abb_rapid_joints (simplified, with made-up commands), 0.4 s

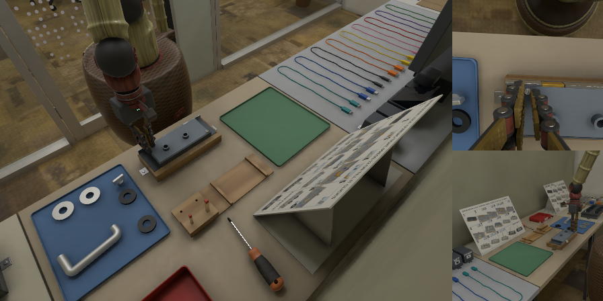R joints 39 -4 39 115 0 30 148, 334 -246 889, 0 0 -100, 12 99 0, 8. Torso joints 192. Base. Camera 826 -517 1479, -39 50 -77, 80 60 -1
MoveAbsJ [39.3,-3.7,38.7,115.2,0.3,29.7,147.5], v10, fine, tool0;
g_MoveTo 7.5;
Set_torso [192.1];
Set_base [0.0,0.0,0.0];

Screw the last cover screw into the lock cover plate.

MoveAbsJ [39.4,-3.6,38.7,115.2,0.3,29.6,159.9], v10, fine, tool0;
g_MoveTo 22.5;
Set_base [-0.1,0.0,0.0];
